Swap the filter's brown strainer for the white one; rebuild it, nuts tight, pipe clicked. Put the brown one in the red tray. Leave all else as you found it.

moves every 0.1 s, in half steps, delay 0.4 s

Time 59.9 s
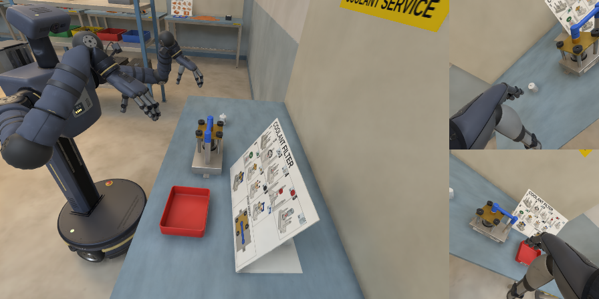C538 R436590410500600500599500485096t515488623i521606624m504606625r487607622l472604602e385590355 L461608520500600500401500515096t515512623i521394624m504394625r487393622l472396602e412620570

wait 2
Li501500500r500511501l500502501
Li502500500m501500500r500542494l502524507
Li502500500m502500500r502563467l506554496
Lr503549448l507560468
Ll505537455
Lr501503481l501510466
Ll500500486
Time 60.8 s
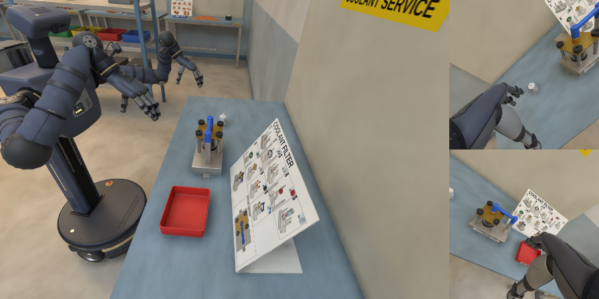C538 R436590410500600500599500485096t515488623i521606624m504606625r487607622l472604602e385590355 L461608520500600500401500515096t515512623i523395624m505394625r487425619l473412608e412620570

Lr500500498l500498495
Lr500499496l500499497
Ri501500500r500489501l500498501
Ri502500500m501500500r500458494l502476507 Lr500500498
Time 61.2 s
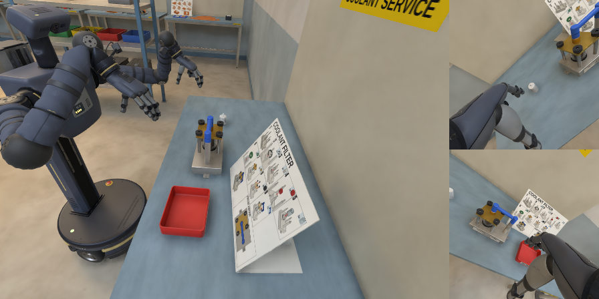C538 R436590410500600500599500485096t515488623i521606624m504606625r487607622l472604602e385590355 L461608520500600500401500515096t515512623i523394624m506394625r490460571l479462564e412620570

Ri502500500m502500500r502437467l506446496 Lr500500499
Rm502500500r503451448l507440468
Rl505463455
Rl501490466
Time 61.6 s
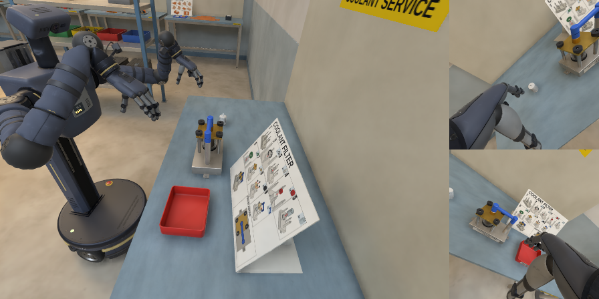C538 R436590410500600500599500485096t515488623i522605624m504606625r487598622l472602604e385590355 L461608520500600500401500515096t515512623i523394624m506394625r490460567l478461560e412620570

Rl500500486
Rt500501500i500498501m500499500r500501495l500501494 Lt500499500i500502500m500501500
R494506489500506500500t500509501i500488501m500491500e489498489 L487494490t500491501i500512501m500509500e500490506
R486516472500514500500t500511501i500486501m500488500e470494473 L469488475t500488501i501515501m500512500e500472511
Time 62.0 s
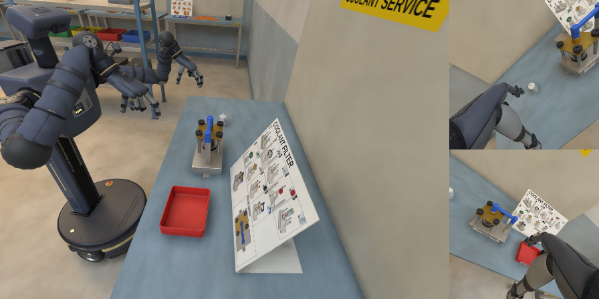C538 R436590410500600500599500485096t515488623i523606624m506606625r490540572l479537569e385590355 L461608520500600500401500515096t515512623i523394624m506394625r490460566l478461560e412620570

R476526451500522500500t500514501i501489500m500488500r500500499e446488458 L448478456t500486501i501513500m500512500e501452513
R467532436500528500500t500512500i501490500m500488500e428482448 L431468442t500489500i500512500m500512500e504432513
R465536428500532500500t500512500i500489500m500488500e418480449 L424468441t500490500i500512500m500512500e504424507
R465540428500534500500t500513500i500489500m500488500e415482455 L428472445t500488500i500513500m500512500e506424500
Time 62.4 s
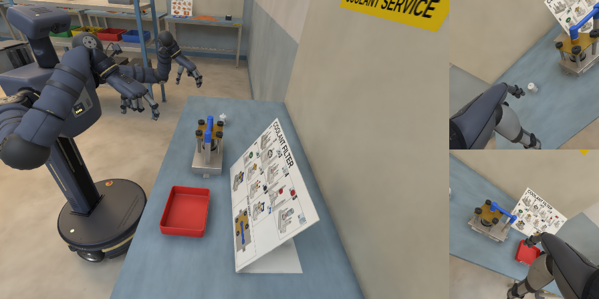C538 R435591408500600500598500482090t515493624i523597626m506601625r490541567l479539560e384589354 L460607519500600500401500515091t515507624i523403625m506399625r490460566l478461560e412619570

R466540429500534500500t500512500i500489500m500488500e424496463 L445478456t500488500i500511500m500512500e508438494
R466538429500534500500t500503500i500499500m500499500e436514470 L463482469t500489500i500505500m500511500e508456492
R467538431500532500500t501512499i499494499m500494499r500500498l500501498e446522475 L479490482t500492500i500503500m500505500e501478493
R470536436500530500500t500503500i500497500m500496500r500499500l501500500 Lt500497500m500504500e500488497
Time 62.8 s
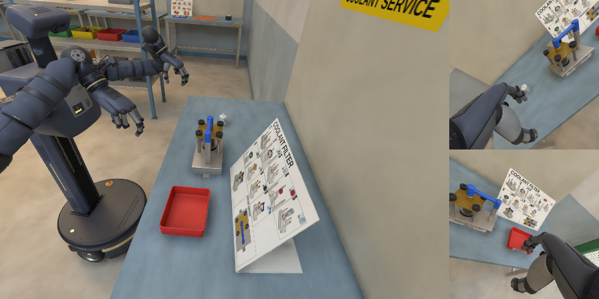C538 R429598394500600500592500461060t515509624i524582626m506585625r490540566l479539560e370586344 L445601507501600500401500515060t515492624i524420625m506415625r490460566l478461560e413606573

R476528451499524501500r500500501 Lt500501500m500501500
R484518465499516501500t500507499i500495499m500496499r499500500l501500500 Lt500493499i499505500m500505499r500500499l501500499
R492510480500510500500t500499500i500500499m500499500r500501500l500500501 Lt500499500i500501500m500501500r499500500l501500500
Ri500501500l499500500 Lt501491498i500504499m500504499r500500499l500500499
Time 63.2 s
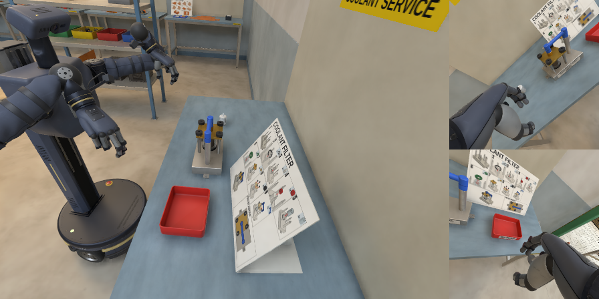C538 R421607379500600500580500439040t516521624i523575625m506576625r490540565l478539559e355588337 L438598501500600500401500515037t515479625i524428625m506427625r490460566l478461560e413596571

Lt500502500i500498500m501498500r500500501l500500501
Ll501500500
Rr500499500l501500500 Lm500498501l501500500
B503500500
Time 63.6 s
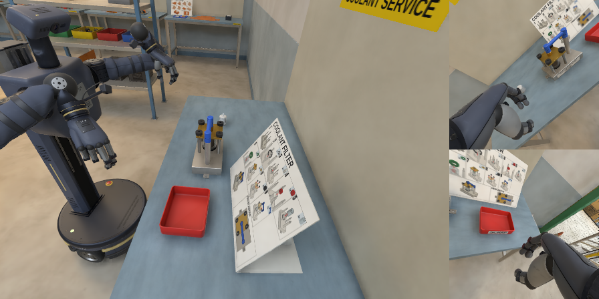C538 R418611372500600500572500431036t515522624i524572625m506573625r490541566l479539560e348591334 L438598501500600500401500515030t515475624i524431625m506430625r490460566l479461560e413595571

B513500500
Lr500500499 B525500500
B537500500
B547500501
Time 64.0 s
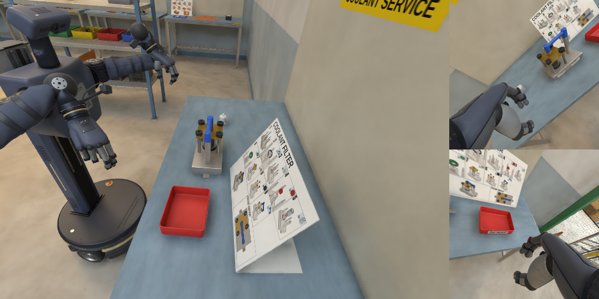C538 R418611372500600500572500431038t515520624i524573625m506573625r490540566l479539560e348591334 L438598501500600500401500515034t515477624i523429625m506429625r490460567l479461560e413595571

B555500501
B560500501
B563500500
B564500500
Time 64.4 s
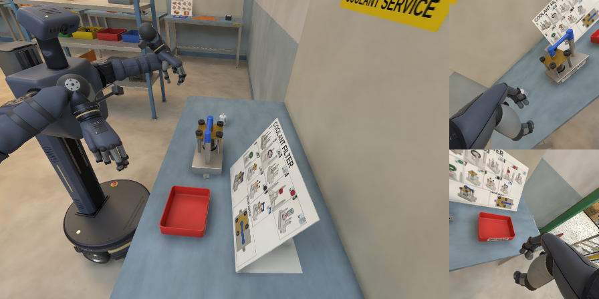C538 R430610371501600500572500431038t515520624i524573625m506573625r490540566l479539560e358591333 L450598499500600500401500515034t515478624i523429625m506429626r490460566l479461559e423595570

B561500500
B556500501
B549500501
B539500500
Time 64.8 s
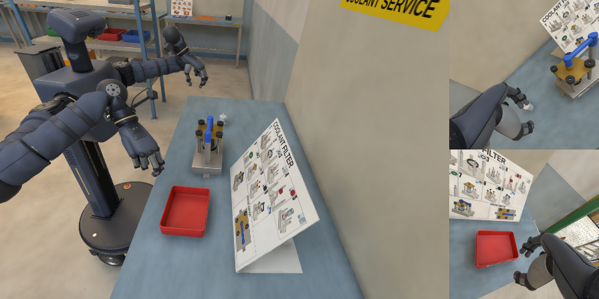C538 R457611367500600500572500431038t515520624i524573625m506573625r490540566l479539560e383591329 L476598495500600500401500515034t515478624i523429625m506429626r490460566l479461559e448595566

B528500500
R493498501500500500500 B516500500
R493496501
hold
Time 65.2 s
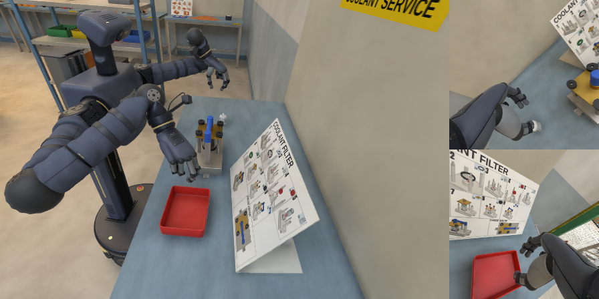C538 R481611363500600500573500431038t515520624i524573625m506573625r490540566l479539560e408591325 L500598492500600500401500515034t515478624i523429625m506429626r490460566l479461559e472595563

hold
hold
hold
hold
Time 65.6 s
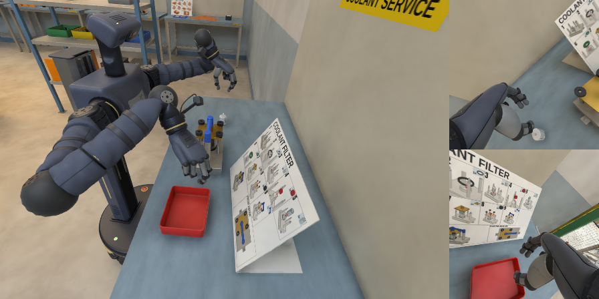C538 R486611363500600500573500431038t515520624i524573625m506573625r490540566l479539560e416591324 L505598491500600500401500515034t515478624i523429625m506429626r490460566l479461559e480595562

hold
L493502476e504480490
L487508448500498500500e510460479
L483512421500496500500e517442458
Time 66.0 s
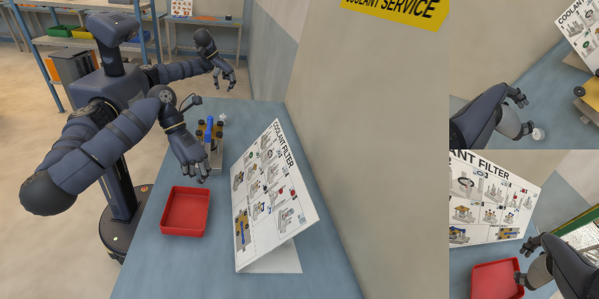C538 R486611363500600500573500431038t515520624i524573625m506573625r490540566l479539560e416591324 L505598491500600500401500515034t515478624i523429625m506429626r490460566l479461559e480595562

L480514404500494500500e521432442
L477514398500494500500e518424431
L477516398500494500500e511422424
L476516397499494499500e504420417
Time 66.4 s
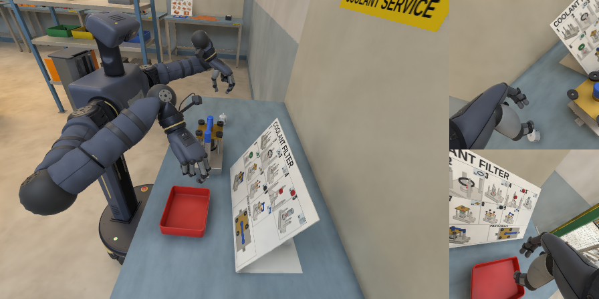C538 R486610363500600500573500431038t515520624i524573625m506573625r490540566l479539560e416591324 L503599484500600500401500514034t515478624i523429625m506429626r490460566l479461559e481591559

L476514397497494500500e496420411
L479514400499496501500e493434408
L479514405500496500500e499464402
L483512421499496499500e503486415
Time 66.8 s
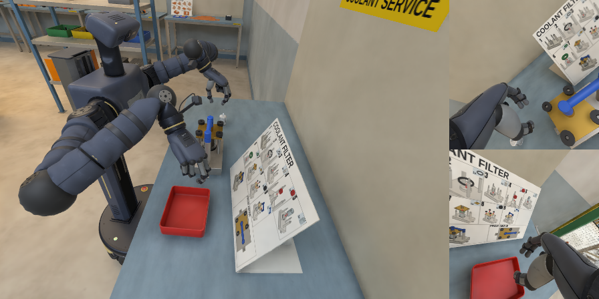C538 R486611363500600500572500431038t515520624i524573625m506573625r490540566l479539560e416591324 L498603462500600501400500509034t515478624i523429625m506429626r490460566l479461559e485575544

L487510439
L492506460499498499500
L493504476
L496502487
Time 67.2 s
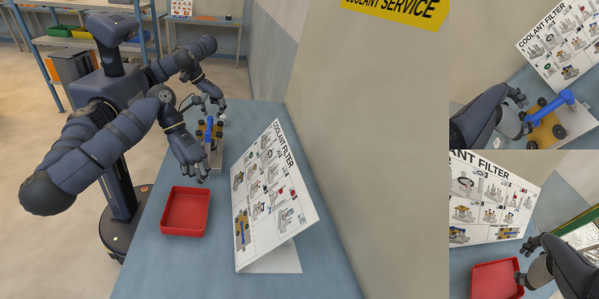C538 R485611362500600500573500431038t515520624i524573625m506573625r490540566l479539560e416591324 L493606439500600501400500505034t515478624i523429625m506429626r490460566l479461559e484561519

L499500496499500501500
hold
hold
hold
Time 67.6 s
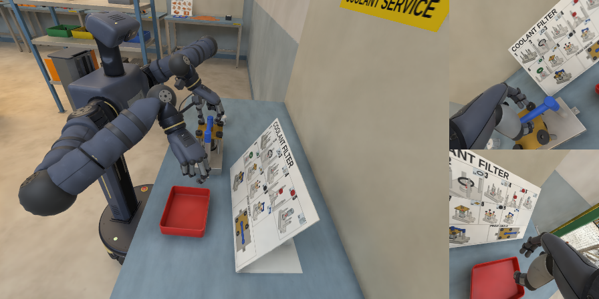C538 R486611363500600500573500431038t515520624i524573625m506573625r490540566l479539560e416591324 L492608432501600500400501504034t515478624i523429625m506429626r490460566l479461559e484561513

hold
L501518501
L501534504
L501534504
L501524501t500497500i500504500m500505500
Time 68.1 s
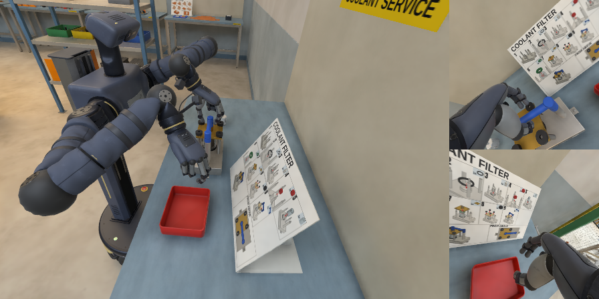C538 R486611363500600500573500431038t515520624i524573625m506573625r490540566l479539560e416591324 L492607432500600500400500504034t515478624i523429625m506429626r490460566l479461559e485561512

L500512500t500496500i500505500
Lt500496500i500505500m500506500
Lt500496500i500505500m500506500
Lt500497500i500505500m500506500
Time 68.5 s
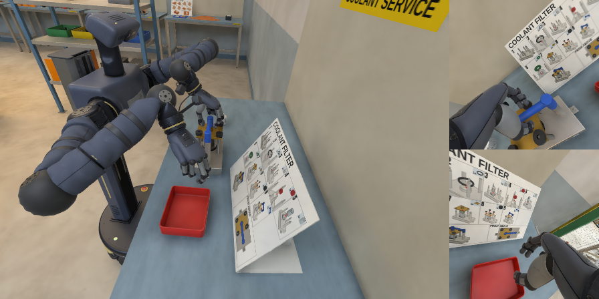C538 R486611363500600500573500431038t515520624i524573625m506573625r490540566l479539560e416591324 L492613433500600500400500504034t515478624i523429625m506429626r490460566l479461559e486564513

Lt500497500i500505500m500506499
Lt500496500i500505500m500506499
Li500505500m500501499
Lt500496501i500501500
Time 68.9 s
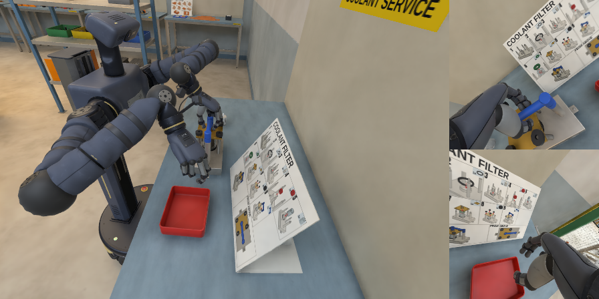C538 R486611363500600500573500431038t515520624i524573625m506573625r490540566l479539560e416591324 L492614432500600500400500504023t515473624i523435625m506436626r490460566l479461559e486565512

Lt500495499i500503499m500504499
Lt501485495i499509497m500510497r500500498l500500498
Lt502476490i498514495m499515494r500500497
Lt503474489i497515494m499515493r500500497l500500497
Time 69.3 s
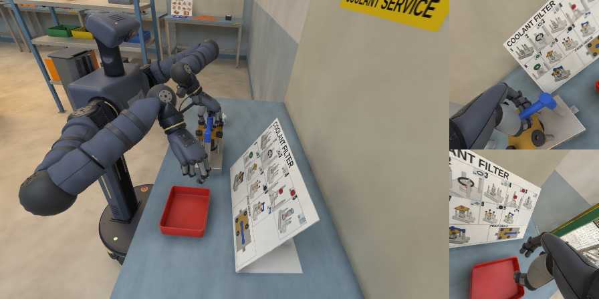C538 R486611363500600500573500431038t515520624i524573625m506573625r490540566l479539560e416591324 L492614432500600500400500504015t515470624i524440626m506440626r490460566l479461559e486565513

Lt503473489i497516494m499516493r500500497
Lr500500497l501499498
Lr500500497l501499498
L497490500r500500497l500499498
L497482500
L497474500m498515492r500499497l500500498
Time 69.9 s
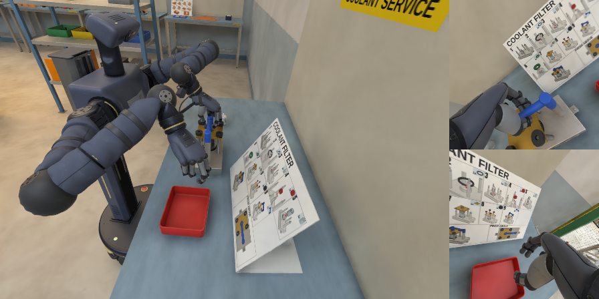C538 R486611363500600500573500431038t515520624i524573625m506573625r490540566l479539560e416591324 L492615433500600500400500504011t515467624i524441626m507441626r490460562l479461556e486565513

L497470500
L497478500l500499498
L500482500
Lt503472488i496514494r499499499
